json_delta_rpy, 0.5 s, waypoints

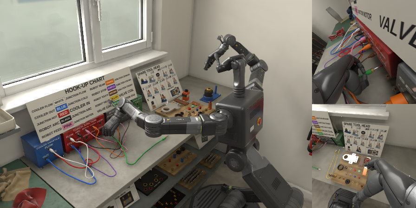R 396 -281 332, -27 55 -79, 94 -3 -34, 96, tips 15 -12 123, 21 106 124, 4 106 125, -13 107 122, -28 104 102. L 644 476 29, 18 1 -98, 3 -100 0, 0, tips 19 -37 107, 19 -53 109, 7 -46 62, -10 -44 56, -22 -42 51. Base. Camera -438 1335 974, 56 -68 -47, -76 -65 2

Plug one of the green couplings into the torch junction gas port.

{"right": {"position": {"x": -0.5, "y": 0.0, "z": 0.2}, "rotation": {"roll": -0.1, "pitch": -0.2, "yaw": 0.0}, "thumb": {"thumb_x": 0.0, "thumb_y": 0.1, "thumb_z": 0.0}}, "left": {"position": {"x": 16.9, "y": -0.4, "z": 0.4}, "rotation": {"roll": 0.0, "pitch": -0.3, "yaw": 0.1}, "thumb": {"thumb_x": 0.9, "thumb_y": -14.5, "thumb_z": -8.9}, "index": {"index_x": 2.6, "index_y": 14.8, "index_z": -11.0}, "middle": {"middle_x": 0.0, "middle_y": 1.0, "middle_z": 0.7}, "ring": {"ring_x": -0.1, "ring_y": -0.1, "ring_z": 0.1}, "little": {"little_x": 0.7, "little_y": 0.2, "little_z": 0.1}}, "base": {"forward": -0.1, "left": -0.4, "turn_left": 0.0}}
